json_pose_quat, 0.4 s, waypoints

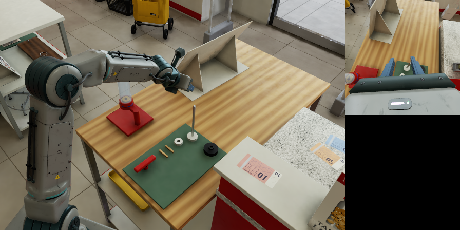R 677 -147 291, 64 -18 -74, -19 -98 8, 44. Camera -179 -423 1044, 66 25 -71, 36 -93 0
{"arm": {"position": [0.677, -0.147, 0.291], "rotation": [0.070, 0.931, -0.075, 0.351], "gripper": 0.044}}

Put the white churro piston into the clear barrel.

{"arm": {"position": [0.655, -0.177, 0.216], "rotation": [0.050, 0.924, -0.130, 0.356]}}
